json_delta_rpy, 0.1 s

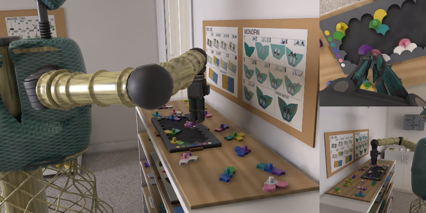R 627 -190 95, 0 -1 -100, 49 87 -1, 12. Base. Camera 329 -1420 479, 12 96 -26, 99 -13 -5

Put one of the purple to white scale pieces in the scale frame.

{"arm": {"position": {"x": -2.7, "y": 27.2, "z": -1.6}, "rotation": {"roll": -0.2, "pitch": 0.0, "yaw": -0.5}, "grip": 0.00}}
